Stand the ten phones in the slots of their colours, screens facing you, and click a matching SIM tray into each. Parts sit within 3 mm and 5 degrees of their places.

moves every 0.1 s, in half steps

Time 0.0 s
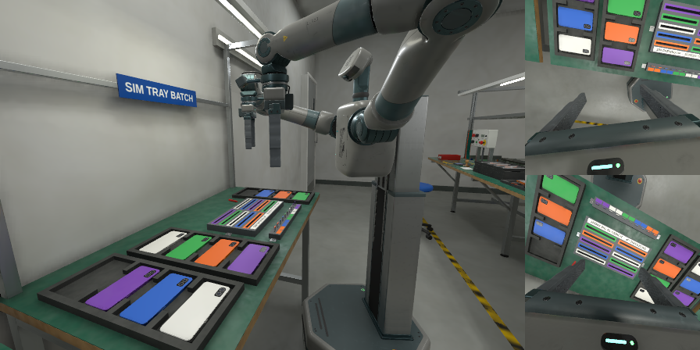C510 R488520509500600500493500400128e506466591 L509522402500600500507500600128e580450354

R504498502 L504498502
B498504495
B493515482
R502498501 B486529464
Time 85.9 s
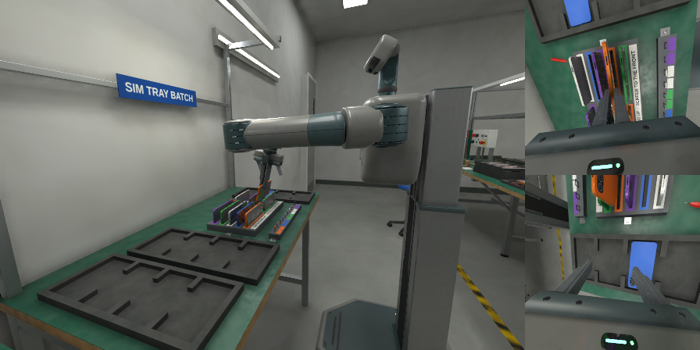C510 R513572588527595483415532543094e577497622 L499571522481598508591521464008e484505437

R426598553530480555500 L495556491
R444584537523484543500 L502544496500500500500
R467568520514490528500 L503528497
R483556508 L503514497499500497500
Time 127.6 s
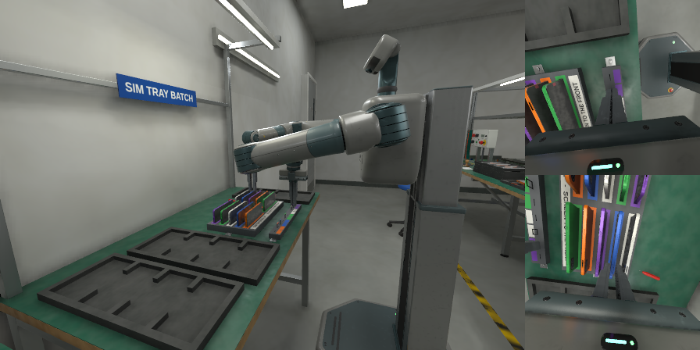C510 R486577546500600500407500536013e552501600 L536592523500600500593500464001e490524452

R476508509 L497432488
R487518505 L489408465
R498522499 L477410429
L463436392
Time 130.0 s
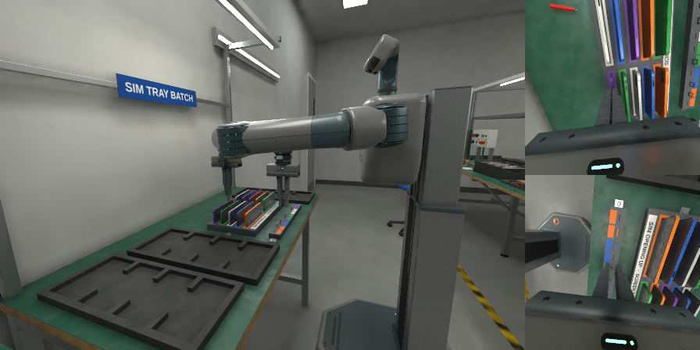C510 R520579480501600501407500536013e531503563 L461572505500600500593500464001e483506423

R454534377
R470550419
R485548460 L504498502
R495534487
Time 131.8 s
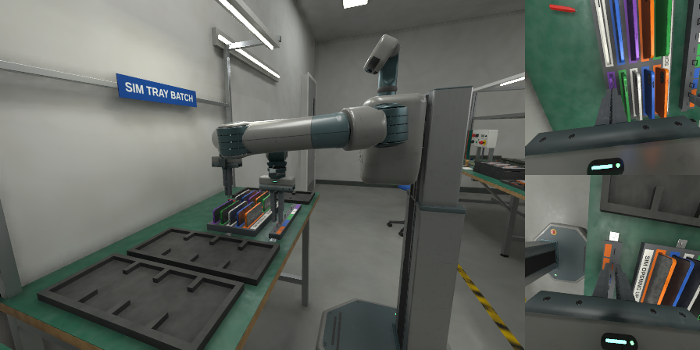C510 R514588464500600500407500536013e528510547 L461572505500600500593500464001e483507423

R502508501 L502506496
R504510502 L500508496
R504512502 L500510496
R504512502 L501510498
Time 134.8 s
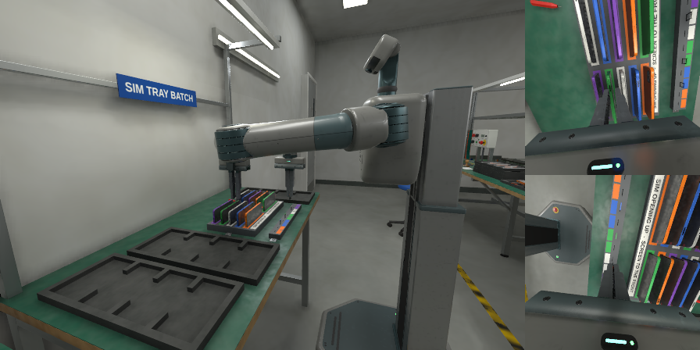C510 R531575509499600499407499536001e546500593 L473575497499600500593501464013e483509413

R495482649e601480619 L646518416e511520415
R447474625 L648520417e513520427
R404472598 L649522415e514520434
R375476576 L646530418e514526447
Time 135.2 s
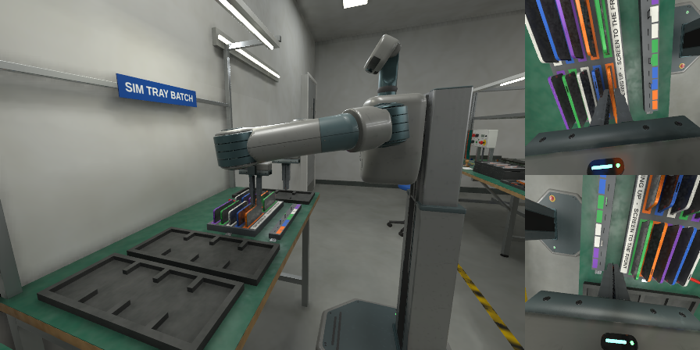C510 R528572529500600499407500536001e560497608 L492577486499600500593501464013e485512400

R365486563 L637540423
R384500549 L612550440
R411510537 L586552459
R446512522 L554540478
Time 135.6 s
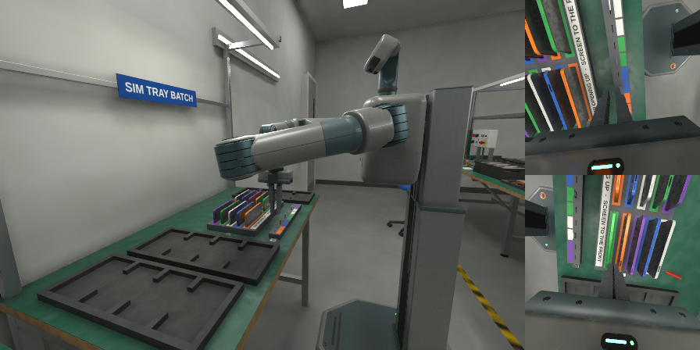C510 R509571539501600500407501536001e558497607 L512584475499600500593501464013e487518394

hold
hold
hold
hold
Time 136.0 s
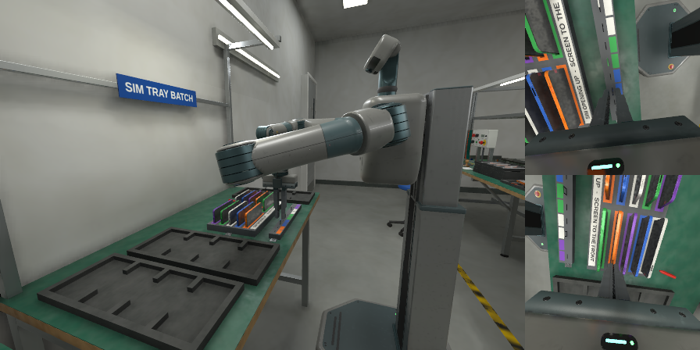C510 R503572541500600500407500536001e558497606 L517588473500600500593500464013e487520394

hold
hold
hold
R502498496 L501500498
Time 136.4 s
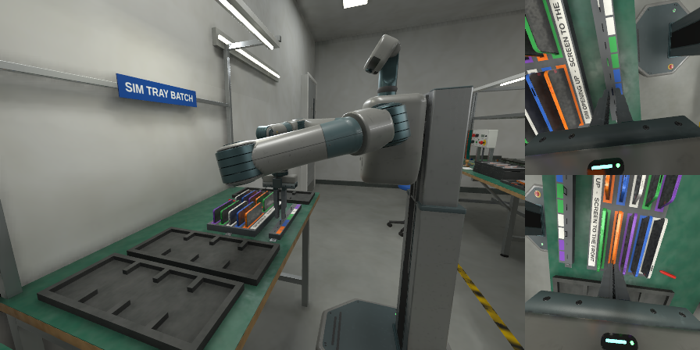C510 R503572541500600500407500536001e558497606 L517588473500600500593500464013e487520393

hold
hold
hold
hold
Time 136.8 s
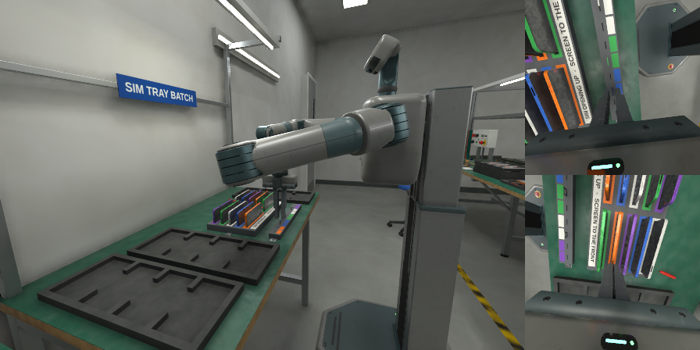C510 R503572540500600500407500536001e557497606 L517588472500600500593500464013e487520393

hold
R503500499 L503500499
R502504496 L501504498
R501506494 L501508498
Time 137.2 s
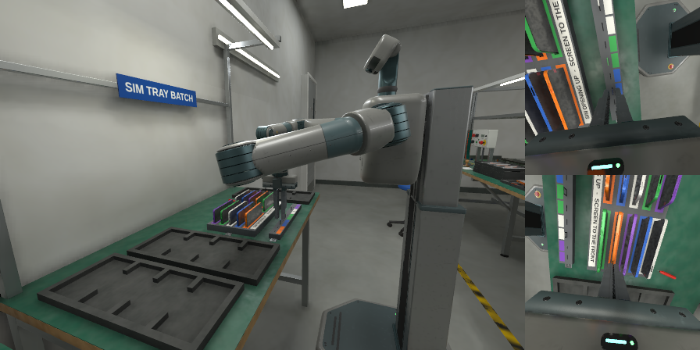C510 R503572540500600500407500536001e557498606 L517588472500600500593500464013e488520393

R499508493 L501512498
R500510496 L503512499
R501512498 L503512499
R503512499 L502510501
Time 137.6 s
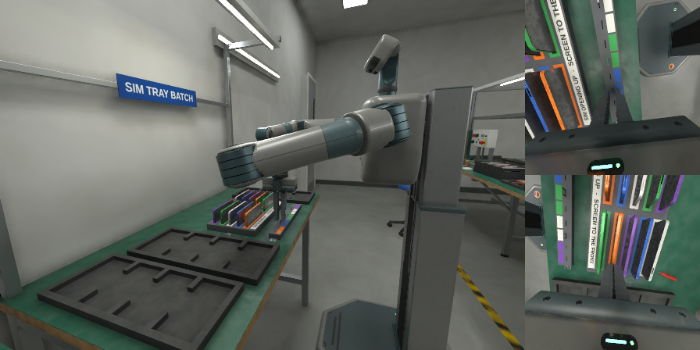C510 R503574540500600500407500536001e557499605 L517590472500600500593500464013e488522393

R502512501 L502508501
R502514501 L502506501
R502514501
R502512501
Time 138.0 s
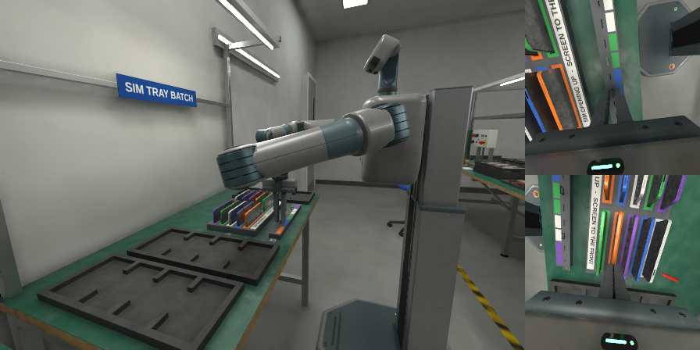C510 R503576540500600500407500536001e557500605 L517592472500600500593500464013e488522393

hold
hold
hold
R503498499500500500512 L503498499500500500486
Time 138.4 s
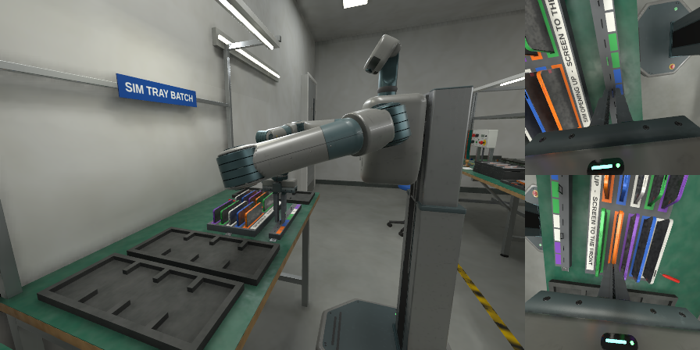C510 R503577540500600500407500536001e557501605 L517592472500600500593500464013e488523393

hold
hold
hold
L502498501
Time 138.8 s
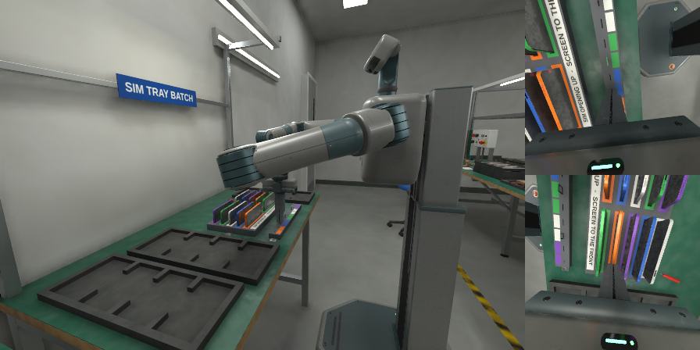C510 R503577540500600500407500536001e556501605 L517592472500600500593500464001e488523393

hold
hold
R494500504 L502482501
R478502510 L502456501
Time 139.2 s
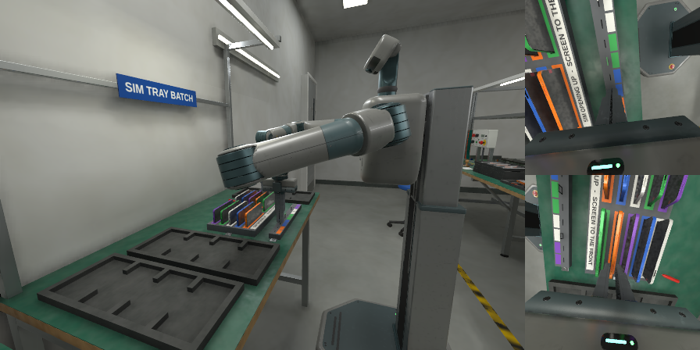C510 R502578540500600500407500536013e556501605 L517591472500600500593500464001e488522393

R475508511 L490422509
R487518505 L470394524
R500520500 L440394548
L409410572
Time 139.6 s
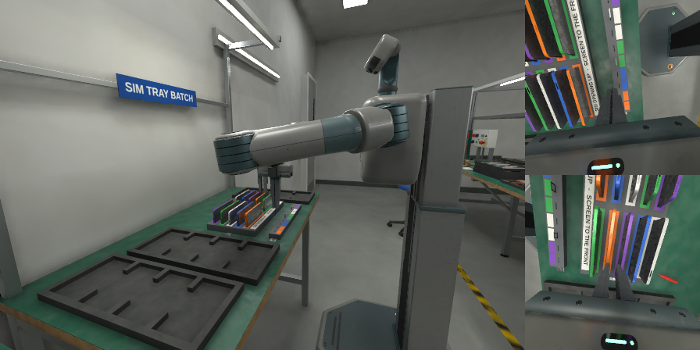C510 R500579541500600500407500536013e556502604 L511576476500600500593500464001e486514395

R507498499 L385440587
R504476500 L372466597e485470574
R531462490 L382488588
R573460473e515474515 L408504571
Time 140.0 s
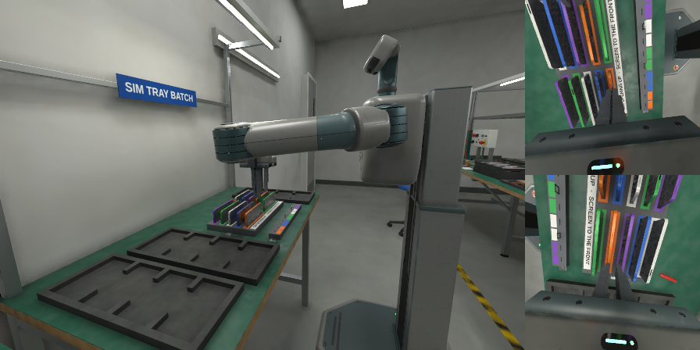C510 R502576540500600500407500536013e556501605 L492571491502600499593498464001e483508406

R615474457e518484519 L440508546
R642492447e521494518
R648506436e509508510
R648516428e494516493 L497504501
